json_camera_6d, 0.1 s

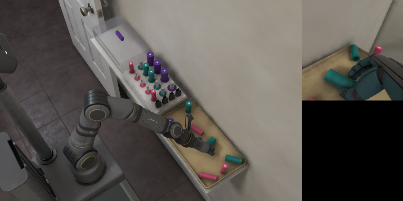R 230 188 1446, 36 14 92, 73 57 -37, 30, tips 13 18 104, 17 61 105, 3 60 105. Base. Camera 1347, -4 -55 -83
{"arm": {"position": [0.230, 0.188, 1.446], "rotation": [0.580, -0.809, -0.098, 0.733, 0.570, -0.370], "gripper": 0.030, "thumb": [0.013, 0.018, 0.104], "index": [0.017, 0.061, 0.105], "middle": [0.003, 0.060, 0.105]}, "base": [0.000, 0.000, 0.000]}

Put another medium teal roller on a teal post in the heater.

{"arm": {"position": [0.230, 0.191, 1.451], "rotation": [0.582, -0.807, -0.098, 0.730, 0.572, -0.374], "gripper": 0.023, "thumb": [0.013, 0.021, 0.104], "index": [0.017, 0.057, 0.105], "middle": [0.003, 0.055, 0.105]}, "base": [0.000, 0.000, 0.000]}
